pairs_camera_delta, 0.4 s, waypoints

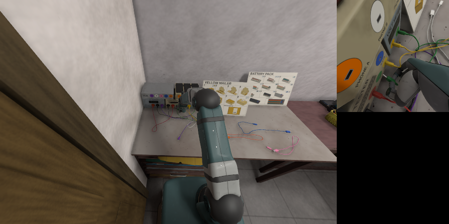R 75 -25 1009, -59 7 81, 71 52 48, 0, tips 18 37 105, 19 56 108, 7 45 63. Base. Camera 757, 0 -68 -74

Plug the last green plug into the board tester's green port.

position x=+0 y=+0 z=-1 rotation rx=-0.1 ry=-0.3 rz=-0.3 grip=+1 thumb thumb_x=+1 thumb_y=+11 thumb_z=-6 index index_x=+2 index_y=-12 index_z=-7 middle middle_x=+0 middle_y=+0 middle_z=-1 | base forward=+0 left=+0 turn_left=+0.0
